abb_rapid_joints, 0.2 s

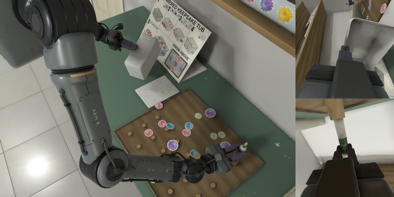R joints -22 31 0 66 30 28 -131, 390 -612 122, 95 -32 -5, 32 95 0, 21. L joints 34 45 -96 98 22 21 -64, 385 -2 220, 35 -94 -5, 25 14 -96, 2. Torso joints 606. Base. Camera -89 -654 923, 38 45 -81, 76 -66 -1
T_ROB_R: MoveAbsJ [-22.4,31.4,-0.1,65.5,29.7,27.6,-131.2], vmax, fine, tool0;
T_ROB_R: g_MoveTo 21.4;
T_ROB_L: MoveAbsJ [34.3,44.6,-95.9,98.5,21.9,21.5,-64.4], vmax, fine, tool0;
T_ROB_L: g_MoveTo 1.8;
Set_torso [606.1];
Set_base [0.0,0.0,0.0];

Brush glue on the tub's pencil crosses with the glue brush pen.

T_ROB_R: MoveAbsJ [-21.5,31.0,-0.4,63.9,29.7,28.5,-131.2], vmax, fine, tool0;
T_ROB_R: g_MoveTo 0.0;
T_ROB_L: MoveAbsJ [34.3,44.6,-95.9,98.4,22.0,21.5,-64.4], vmax, fine, tool0;
T_ROB_L: g_MoveTo 0.4;
Set_base [0.0,0.1,0.0];
